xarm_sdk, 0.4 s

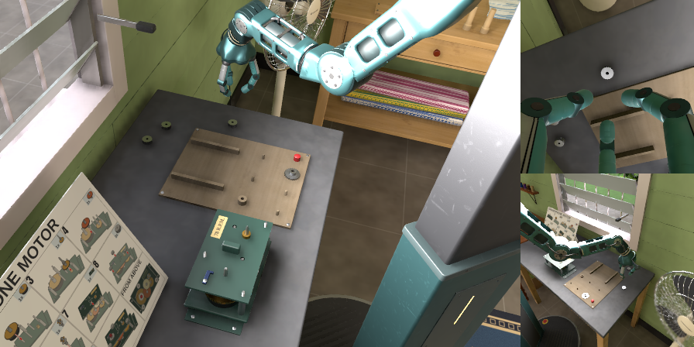R 576 181 133, 1 0 -100, -100 -5 -1, 38, tips 0 -28 153, 24 14 153, -23 14 153. Base. Camera -434 617 892, 63 -34 -70, -40 -91 9
arm.set_servo_cartesian([575.9, 181.3, 133.1, -179.5, -0.2, -87.0])
arm.set_gripper_position(219)
arm.move_thumb(0.0, -27.5, 152.6)
arm.move_index(23.8, 13.7, 152.7)
arm.move_middle(-23.5, 13.5, 152.5)
base.move(0.0, 0.0, 0.0)

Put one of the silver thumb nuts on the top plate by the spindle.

arm.set_servo_cartesian([578.2, 178.4, 89.1, -179.6, -0.2, -87.0])
arm.set_gripper_position(220)
arm.move_index(24.0, 13.7, 152.7)
arm.move_middle(-23.4, 13.9, 152.5)
base.move(0.1, 0.0, 0.0)
